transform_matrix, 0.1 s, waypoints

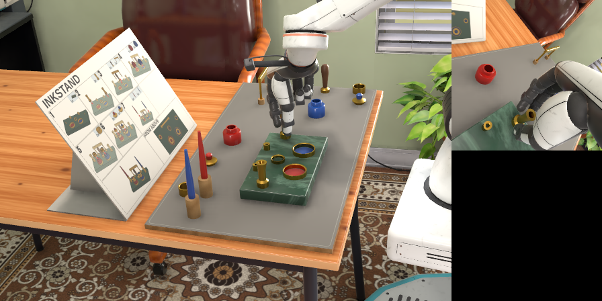R 468 -32 820, -1 1 -100, 55 -83 -1, 22, tips 22 45 177, 34 88 178, 9 88 178, -14 57 93, -30 55 85. Camera -6 1199 1513, 40 -77 -50, -91 -41 -8
matrix: 0.835 0.551 -0.011 0.468 0.551 -0.835 0.007 -0.032 -0.005 -0.012 -1.000 0.820; gripper: 0.022; thumb: 0.022 0.045 0.177; index: 0.034 0.088 0.178; middle: 0.009 0.088 0.178; ring: -0.014 0.057 0.093; little: -0.030 0.055 0.085

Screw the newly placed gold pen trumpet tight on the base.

matrix: 0.663 0.748 0.005 0.468 0.748 -0.663 0.005 -0.033 0.007 0.000 -1.000 0.822; ring: -0.014 0.058 0.094
